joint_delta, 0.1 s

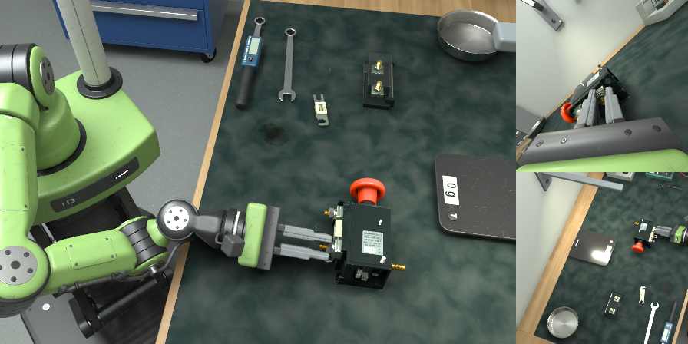R joints 31 96 59 121 -37 -42 98, 492 258 960, 71 70 -8, 56 -63 -53, 16. Torso joints 223. Camera 739 -54 1672, -47 36 -80, 60 80 0

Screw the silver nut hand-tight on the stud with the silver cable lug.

R502504505501509501516484
